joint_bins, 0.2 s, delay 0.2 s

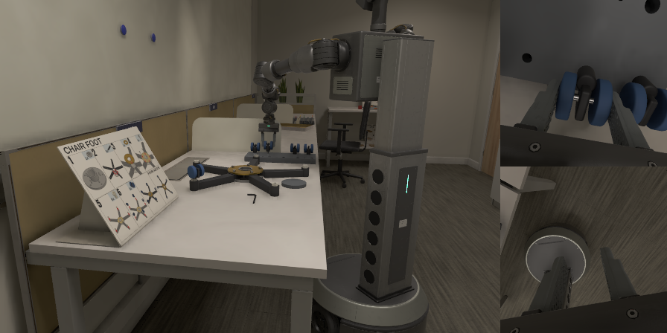R joints 121 40 -117 123 -73 16 -16, 452 -280 333, 0 0 -100, 10 -100 0, 38. L joints 81 15 -112 62 -68 4 102, 593 215 76, -5 4 -100, 59 81 1, 51. Torso joints 794. Base. Camera -1134 1202 429, 87 -44 -24, -45 -89 0

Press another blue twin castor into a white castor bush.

128 127 128 128 128 128 128 89 139 147 121 151 132 130 81 96 128 128 128 128
